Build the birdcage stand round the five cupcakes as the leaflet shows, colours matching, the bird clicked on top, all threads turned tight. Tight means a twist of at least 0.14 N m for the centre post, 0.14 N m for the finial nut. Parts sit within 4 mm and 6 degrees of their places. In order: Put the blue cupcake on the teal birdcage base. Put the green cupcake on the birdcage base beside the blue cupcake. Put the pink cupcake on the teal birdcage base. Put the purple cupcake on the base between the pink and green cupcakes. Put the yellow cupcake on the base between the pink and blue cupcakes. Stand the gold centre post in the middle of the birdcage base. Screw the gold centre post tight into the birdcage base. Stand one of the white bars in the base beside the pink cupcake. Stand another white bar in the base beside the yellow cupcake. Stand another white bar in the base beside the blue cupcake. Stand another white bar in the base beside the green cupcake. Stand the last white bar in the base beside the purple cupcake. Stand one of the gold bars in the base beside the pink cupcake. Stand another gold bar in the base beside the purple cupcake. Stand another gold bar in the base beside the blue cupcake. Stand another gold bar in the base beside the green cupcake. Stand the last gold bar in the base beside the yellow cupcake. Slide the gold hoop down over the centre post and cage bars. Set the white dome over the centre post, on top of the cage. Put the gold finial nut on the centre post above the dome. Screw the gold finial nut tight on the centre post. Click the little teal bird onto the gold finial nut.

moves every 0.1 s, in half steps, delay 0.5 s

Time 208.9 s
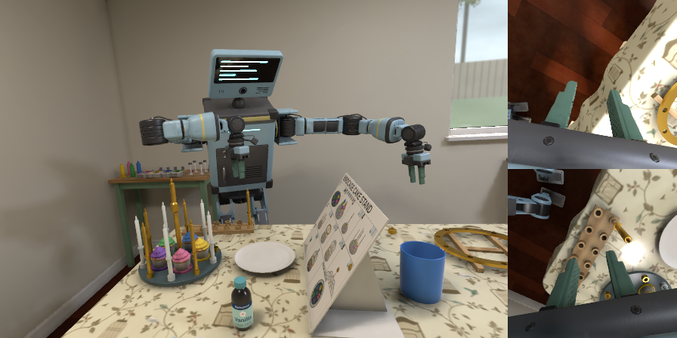C511 R481561525500600500560500420034e405508507 L672582531509599493516491402039e627519600

B510522477
B508519480
B507517482
B506515485
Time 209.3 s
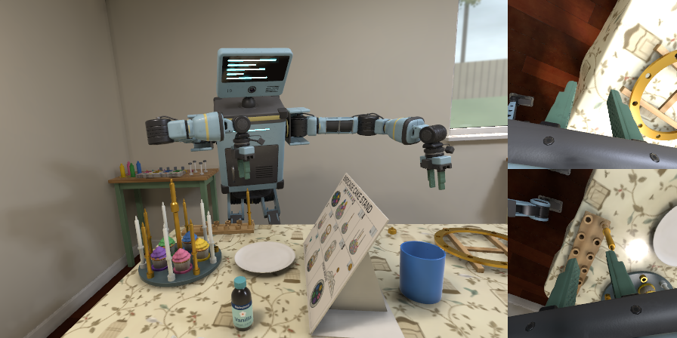C511 R487561521500600500552500414034e410508510 L678582509508599492507492401039e639519582

B505512488
B504509491
B503506493
B502504495
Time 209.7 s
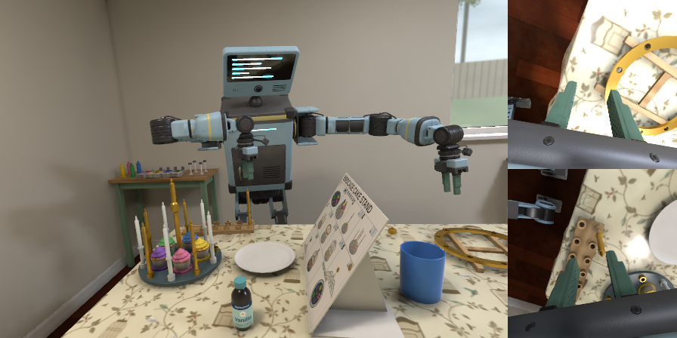C511 R491561518500600500545500411034e413508513 L680582491507599492499492400039e648519566

hold
hold
hold
hold
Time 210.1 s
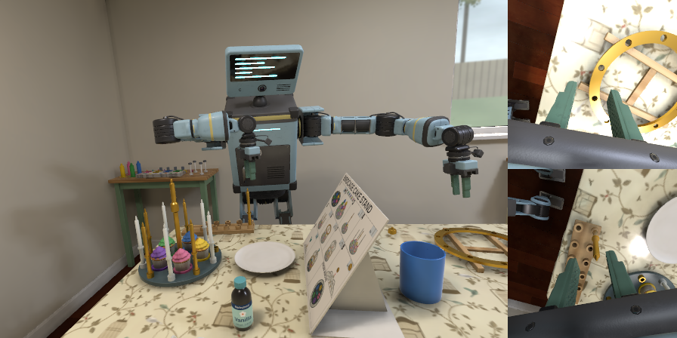C511 R493561517500600500542500409034e415508514 L681582483507599491495491400039e651519560

hold
R498504499
R489522495
R479544489
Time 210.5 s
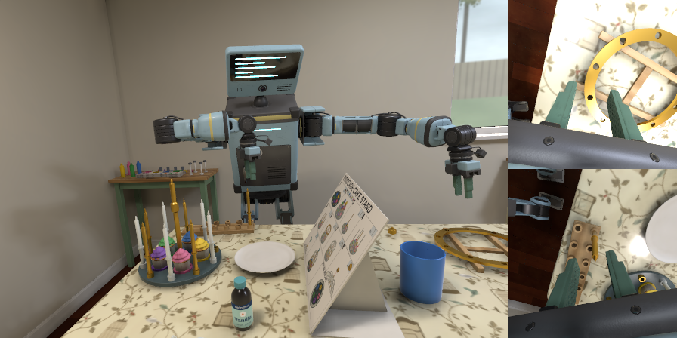C511 R493561516500600500541500409034e415508514 L681582482507599491495491400039e651519559

R479566489
R486578493
R495570497
R498550499
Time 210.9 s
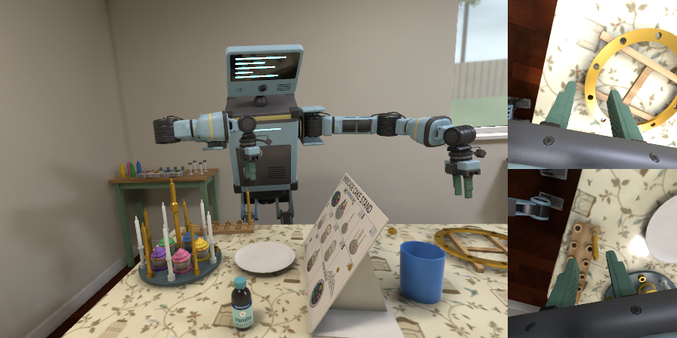C511 R493561516500600500541500409034e415509514 L681582482507599491495491401039e651519559

R500526500
hold
hold
hold
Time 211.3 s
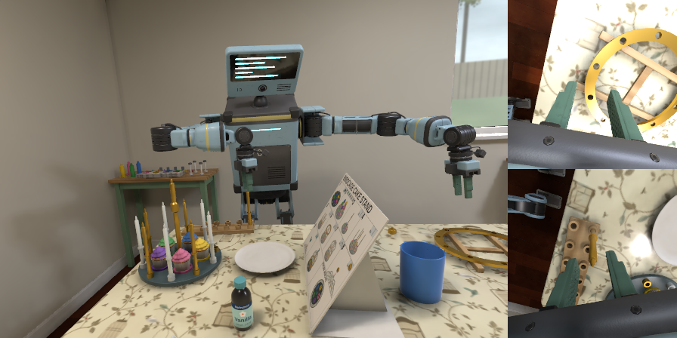C511 R489574514500600500541500409034e411516516 L681582482507599491495491401039e651519559

R500500500500500500466
hold
hold
hold
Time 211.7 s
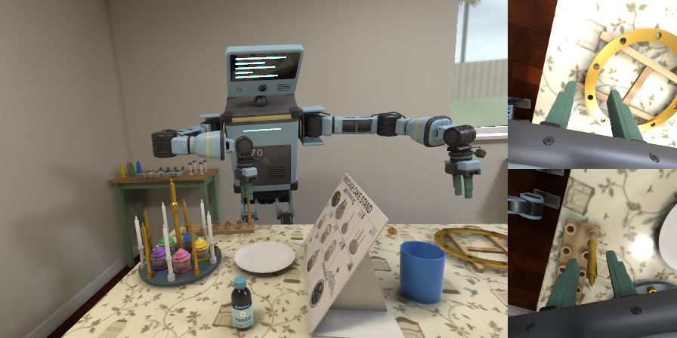C511 R488581514500600500541500409034e411521516 L681582482507599491495491401039e651519559

hold
hold
hold
hold
R500476500 L495516497
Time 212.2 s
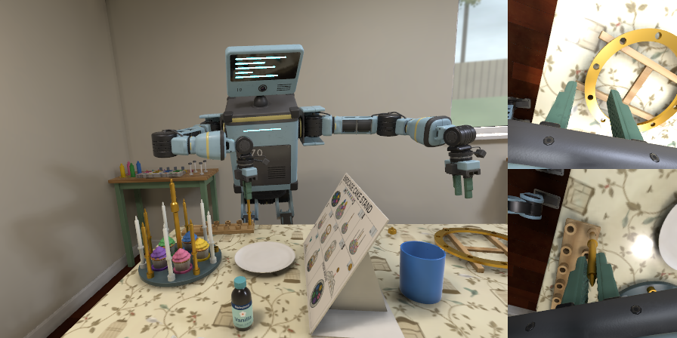C511 R488581514500600500542500409011e411521516 L681582482507599491495491401039e651519559

R498448499 L492534494
R492426489e489450504 L488548492500502500500
R484418474 L488554489
R468430448 L487550491
R453454425 L490538493
R443480413 L496520496
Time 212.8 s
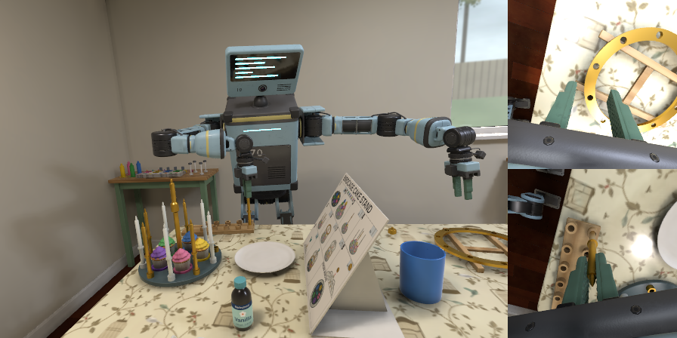C511 R488576514500600500541500409010e411518516 L680585481507599491495491400039e651520558

R441496409 L496506498500502500500
R441504409 L500500500
R441508408
R441514408e496502503 L500500500
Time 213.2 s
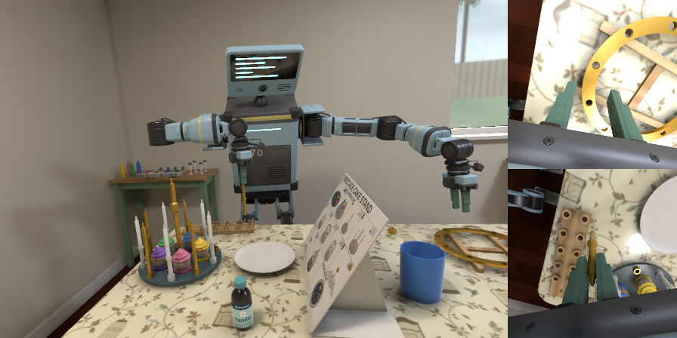C511 R483562506500600500541500409010e407510518 L678595480507599491494491401039e650522556

R445520414
R459538435
R473556460
R489552481
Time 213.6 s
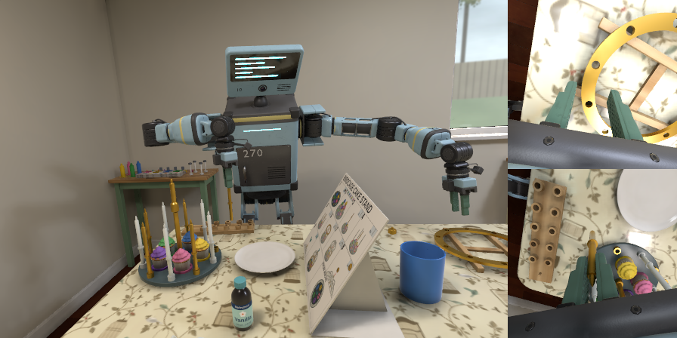C511 R469561484501600501541500409010e401511522 L677596479507599491493491401039e650523555

R498536495500500500500
R502520501
hold
hold
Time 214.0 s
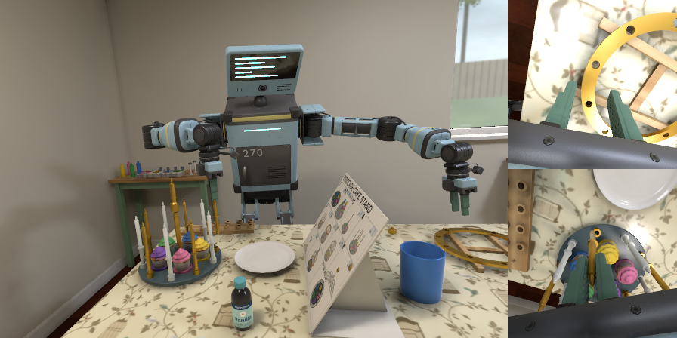C511 R459569470500600500541500409010e401515521 L677596479507599491493491401039e650523555

hold
hold
hold
hold
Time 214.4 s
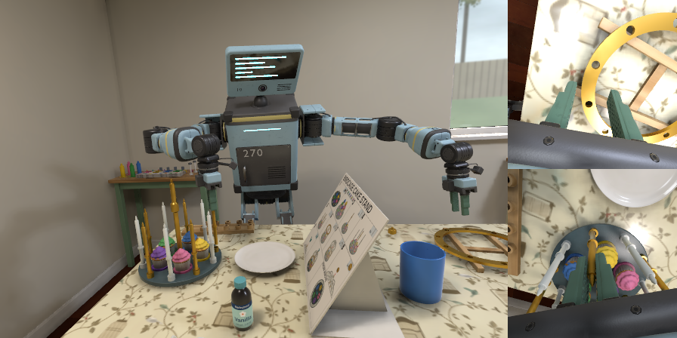C511 R459574469500600500541500409010e401517521 L677596479507599491493491401039e650523555

hold
R498500499 L502500501
R497500496
R496500496
R496502496
hold
R498504499
R500504500
R500508500
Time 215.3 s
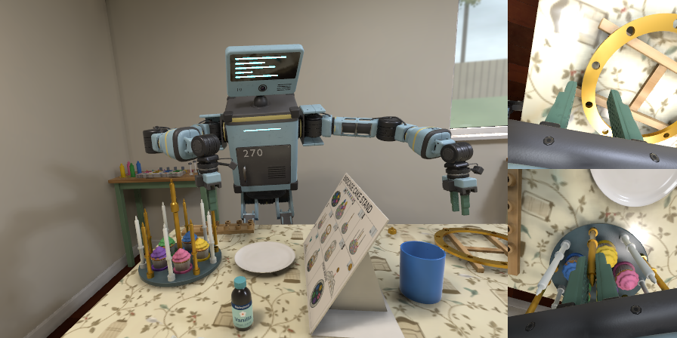C511 R459574469500600500542500409010e401517521 L677596479507599491493491401039e650523555

R500510500
R500510500
R500510500
R500512500
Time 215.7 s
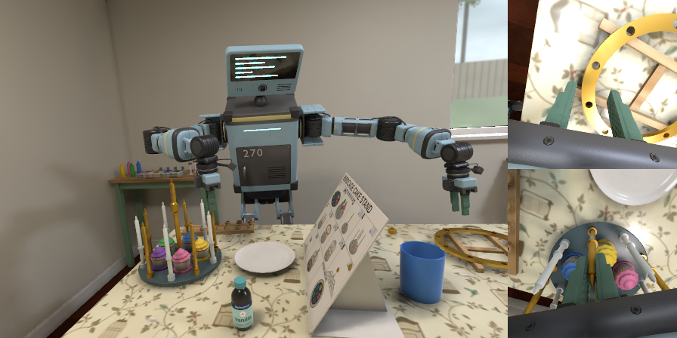C511 R458575468500600500541500409010e401517521 L677596479507599491493491401039e650523555

R500512500
R500510500
R500510500
R500510500
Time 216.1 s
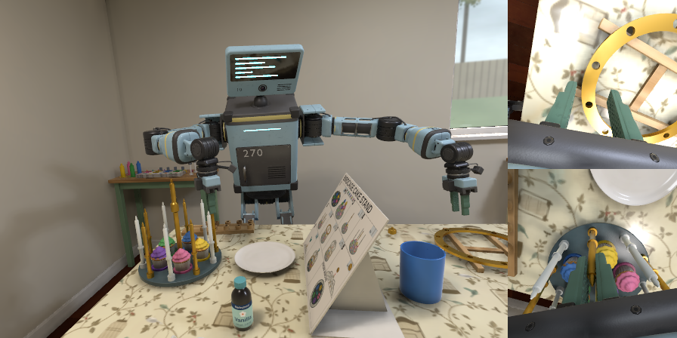C511 R458577468500600500541500409010e401518521 L677596479507599491493491401039e650523555

hold
hold
hold
hold
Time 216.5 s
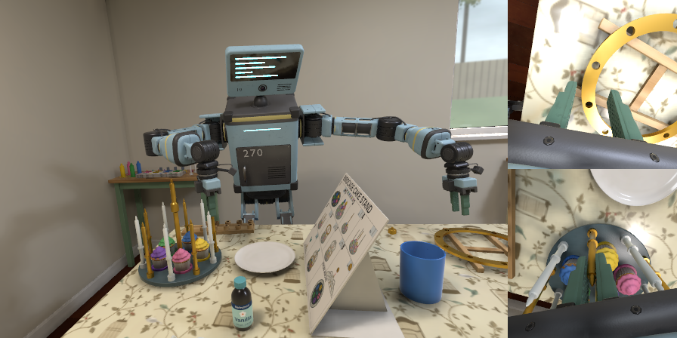C511 R458580468500600500541500409010e401520521 L677596479507599491493491401039e650523555

R500502500500500500516
hold
R500500500
hold
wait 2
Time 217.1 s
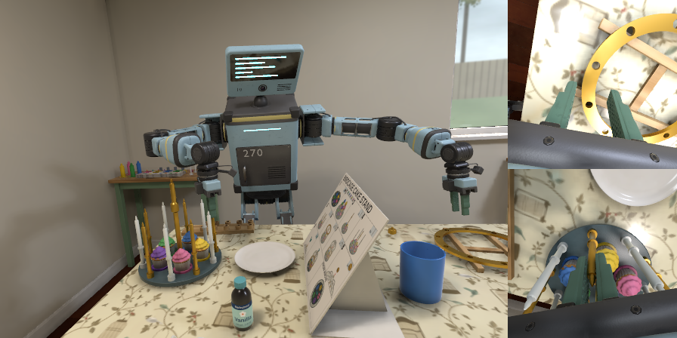C511 R458580468500600500542500409013e401520521 L677596479507599491493491401039e650523555

hold
hold
hold
hold
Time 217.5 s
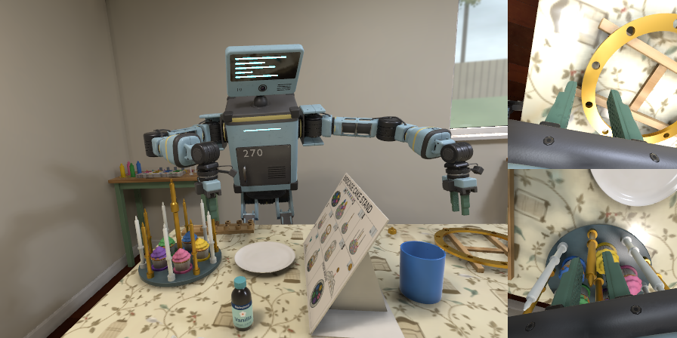C511 R458580468500600500542500409026e401520521 L677596479507599491493491401039e650523555

hold
R500478500 L498512499
R500452500 L498522499
R503428499 L498518499
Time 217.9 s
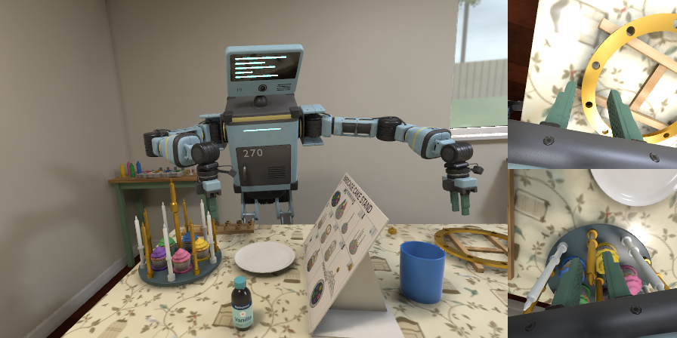C511 R458580468500600500542500409026e401520521 L677596479507599491493491401039e650523555

R509414500498498499520 L499506502501498498500
R530412499495486497500 L500500500
R552420499491470495500e525460486 L502500501500500500500
R574432499489460495500e533464483
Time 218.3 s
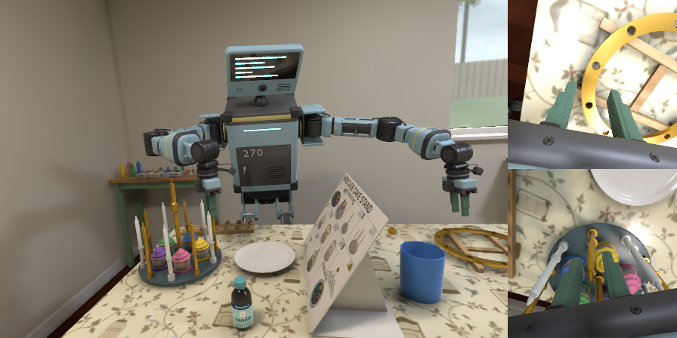C511 R458576468500600500542500409026e401518521 L677599479507599491493491401039e649524554

R585438500488456492500 L500500500
R589442500489454490500
R589444500490454488500
R589444502491454487500
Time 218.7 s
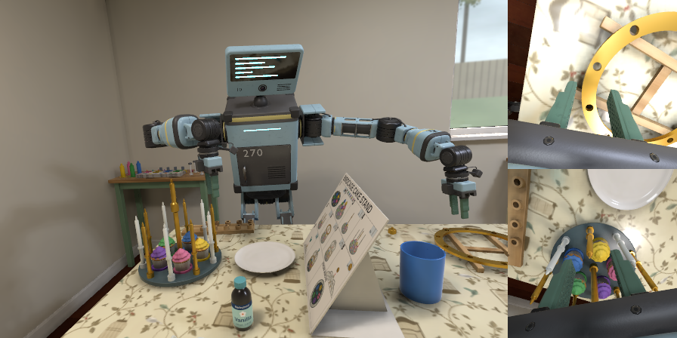C511 R462560468502600498548497412046e402512521 L677599479508599491494492401039e649524554

R590442503491454487500
R589442502491454487500
R590442503492454485500
R586446503495456484500
